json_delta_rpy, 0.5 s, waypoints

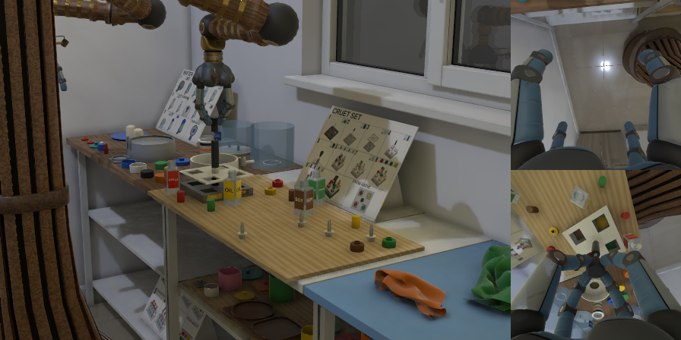R 502 42 251, 0 0 -100, -35 94 0, 30, tips 0 -26 178, 25 0 178, 0 24 178, -25 0 177. L 111 655 309, 0 0 -100, 66 -75 0, 195, tips 0 110 179, 110 0 179, 0 -110 179, -110 0 179. Base. Camera -548 -2062 698, 48 84 -25, 87 -49 0

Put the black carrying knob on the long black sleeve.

{"right": {"position": {"x": 0.0, "y": 0.1, "z": -10.0}, "rotation": {"roll": 0.0, "pitch": -0.1, "yaw": -0.1}, "grip": 0.08, "thumb": {"thumb_x": 0.0, "thumb_y": 8.2, "thumb_z": -4.3}, "index": {"index_x": -12.6, "index_y": 0.1, "index_z": -6.6}, "middle": {"middle_x": -0.1, "middle_y": -13.2, "middle_z": -6.2}, "ring": {"ring_x": 13.5, "ring_y": 0.0, "ring_z": -6.5}}, "left": {"position": {"x": 0.1, "y": 0.1, "z": 0.0}}, "base": {"forward": 0.0, "left": -0.2, "turn_left": 0.0}}
